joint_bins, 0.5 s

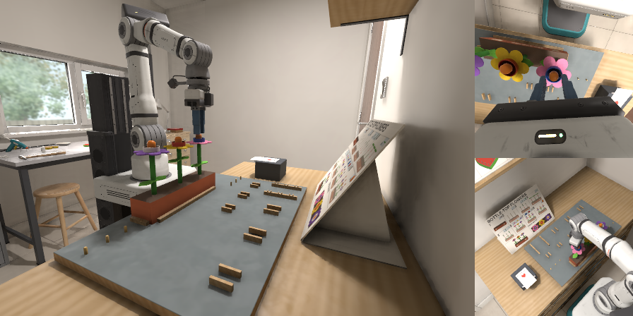R joints 14 -12 127 0 65 -28, 355 -75 221, 0 0 -100, -24 97 0, 31. Torso joints 397. Camera 748 -665 281, -39 90 -21, 91 40 2

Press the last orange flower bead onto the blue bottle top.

129 98 103 128 182 127 138 128
